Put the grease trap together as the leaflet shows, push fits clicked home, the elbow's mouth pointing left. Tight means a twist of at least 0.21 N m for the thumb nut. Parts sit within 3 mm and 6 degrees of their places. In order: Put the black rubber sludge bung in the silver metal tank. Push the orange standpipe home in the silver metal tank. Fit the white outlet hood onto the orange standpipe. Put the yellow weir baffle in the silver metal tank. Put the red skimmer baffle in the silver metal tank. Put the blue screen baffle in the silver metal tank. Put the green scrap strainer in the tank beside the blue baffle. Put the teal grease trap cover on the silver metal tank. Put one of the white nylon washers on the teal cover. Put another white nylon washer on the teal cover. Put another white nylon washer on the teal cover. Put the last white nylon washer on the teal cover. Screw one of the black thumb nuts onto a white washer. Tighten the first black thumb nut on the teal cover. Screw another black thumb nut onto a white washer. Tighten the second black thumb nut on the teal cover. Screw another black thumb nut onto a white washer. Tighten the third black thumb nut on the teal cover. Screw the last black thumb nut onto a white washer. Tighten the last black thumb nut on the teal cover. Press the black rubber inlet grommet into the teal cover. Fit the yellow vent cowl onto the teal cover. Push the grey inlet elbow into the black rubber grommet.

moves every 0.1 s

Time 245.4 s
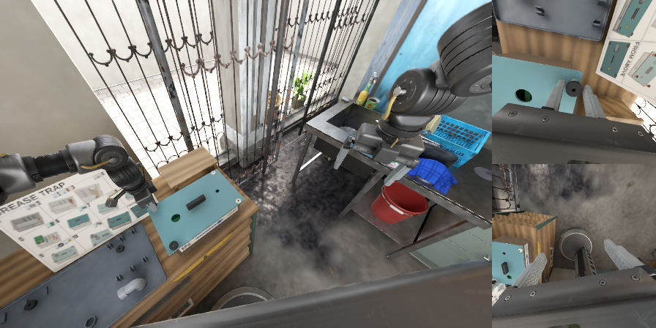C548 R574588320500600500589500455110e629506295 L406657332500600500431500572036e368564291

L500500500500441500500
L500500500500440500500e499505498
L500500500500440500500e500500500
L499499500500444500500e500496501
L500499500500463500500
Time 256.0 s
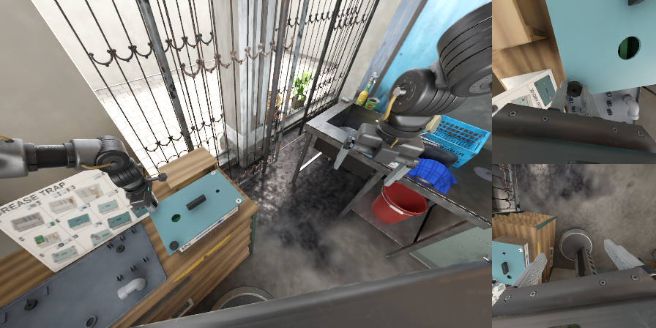C548 R574588320500600500589500455110e630507296 L406658332500600500517500402025e373552296

L501500501500559500500
L501500501500556500500
L501500500500538500500
hold
L501500500500503500500
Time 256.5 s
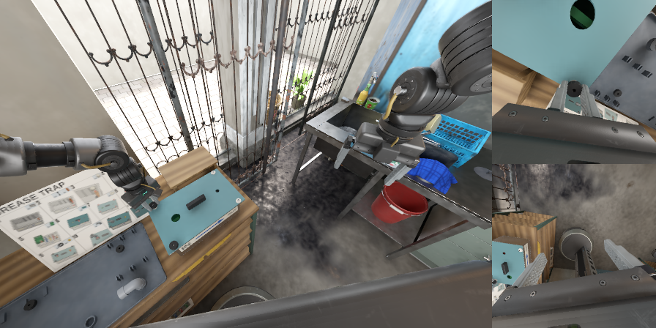C548 R574588320500600500589500455110e630506295 L406657332500600500448500415025e373551296

hold
hold
L501500500500497499511
L501500500500491499500
L501500500500472500500
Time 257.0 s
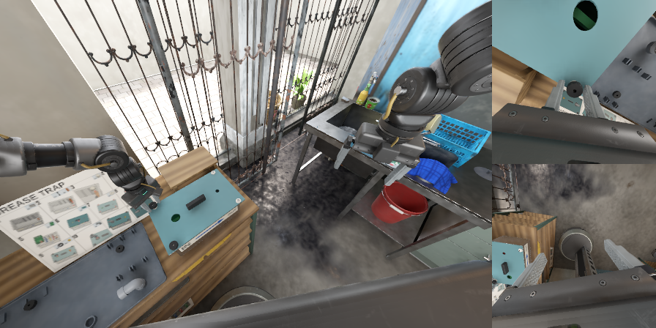C548 R574588320500600500589500455110e629506295 L406657332500600500454500411036e372551296

L500501500500454500500
L500501500500442500500
L499500499500440500500e496507496
L499500499500440500500
L500500500500440500500
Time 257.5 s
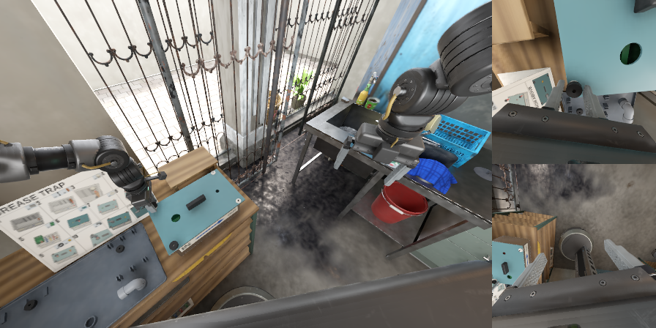C548 R574588320500600500589500455110e630506295 L406658332500600500544500410036e371555295

L500500500500439500500
L500500500500439500500
L500500500500439500500
L500500500500439500500
L500500500500440500500e498507497
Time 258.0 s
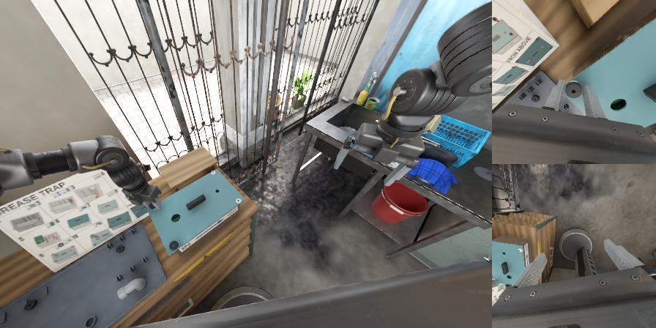C548 R574588320500600500589500455110e630506295 L406658332500600500600500490036e369561293

L500500500500439500500
L500500500500439500500
L500500500500439500500
L500500500500440500500
L500500500500440500500e500505499
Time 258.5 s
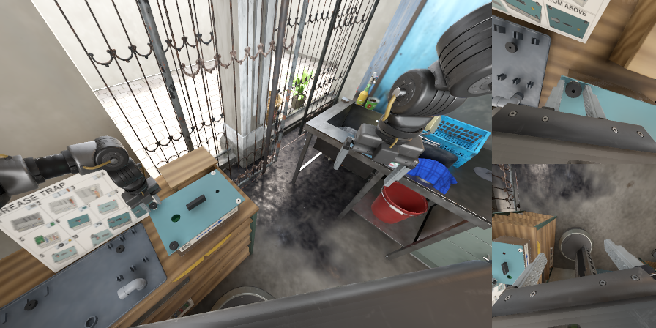C548 R574589320500600500589500455110e630507295 L406658332500600500561500579036e368565291

L500500500500440500500e501496502
L500500500500440500500
L500500499500440500500e500501500
L500499499500439500500e499498499
L500499500500439500500
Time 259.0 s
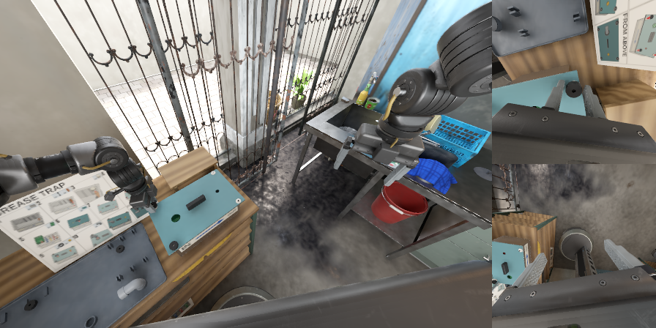C548 R574588320500600500589500455110e629507295 L406658332500600500466500594036e368565291

L500500500500440499500e500501500
L501500500500440499500e501497502
L500500500500440500500
L501499500500439500500e501500501
L500500499500440500500e500499500
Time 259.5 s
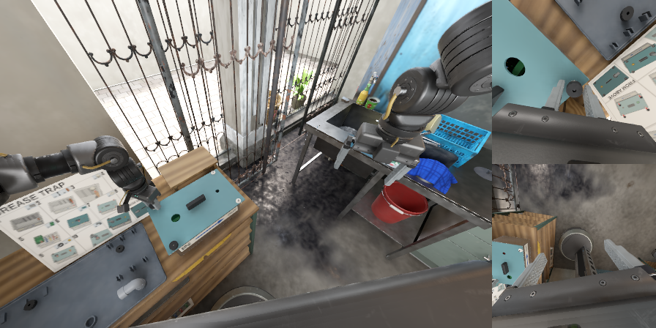C548 R574588320500600500589500455110e629507295 L406657332500600500402500522036e368565291

L499500500500439499500
L500500500500443499500
L500500500500462499500
L500500500500483500500
hold
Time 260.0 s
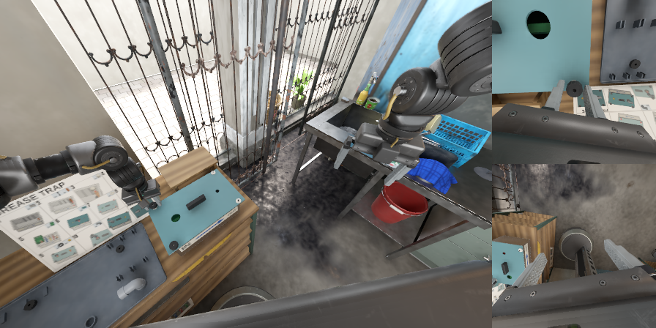C548 R574588320500600500589500455110e630506295 L406657332500600500409500459036e368566291

hold
hold
L500500500500503500464
L500500500500509500500e501494502
L500500500500528500500
L500500500500547500500
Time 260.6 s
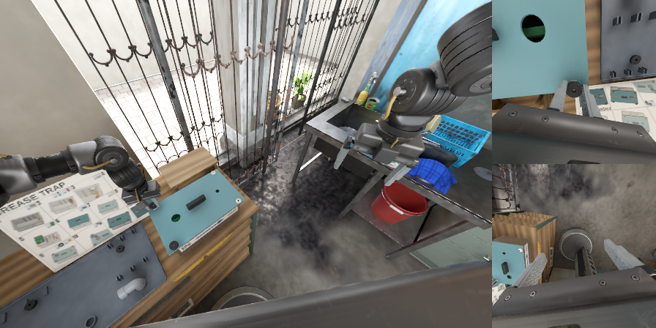C548 R574588320500600500589500455110e630506295 L406658332500600500404500472026e369565292

L500500500500560500500
L500500500500562500500
L500500500500562500500e502491503
L500500500500563500500
L500500500500563500500
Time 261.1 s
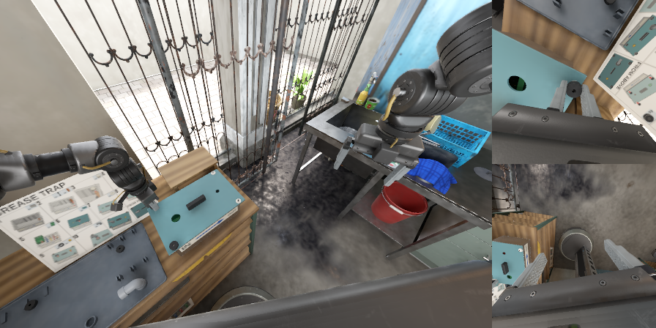C548 R574589320500600500589500455110e629507296 L406658332500600500426500567026e369561293

L500500500500560500500e503489504
L500500500500547500500
L500500501500533500500
L500500501501523500500
L500500501501521500500
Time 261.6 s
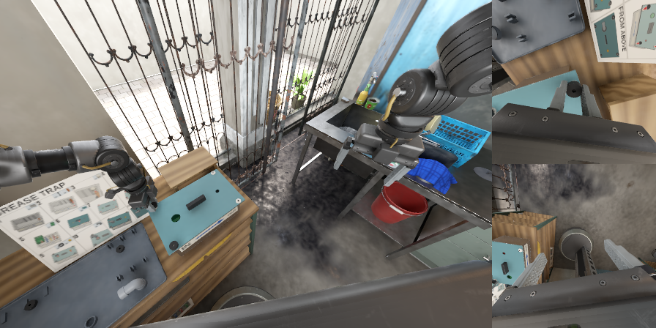C548 R574588320500600500589500455110e629507296 L406658332500600500489500599026e370558294

L500500501500520500500
L500500501500523500500
L500500501500536500500
L500500501501550500500e503491504
L500500501501559500500
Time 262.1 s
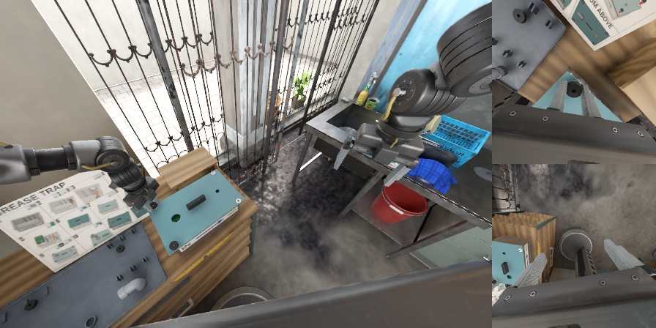C548 R574588320500600500589500455110e629507296 L406658332500600500540500592026e371556295

L500500501501562500500
L500500501501562500500
L500500501501563500500e502497501
L500500501501563500500
L500500501501561500500e498502499
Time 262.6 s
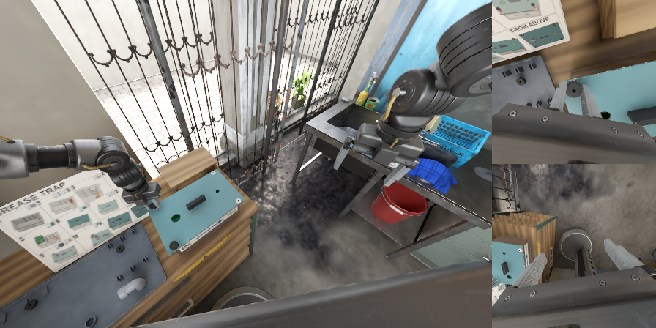C548 R574589320500600500589500455110e629507296 L406658332500600499599500513026e372553296

L500500501501553500500
L500500501501543500500
L500500501500535500500
Re500500501 L501500501500532500500e498504498
L501500501500532500500
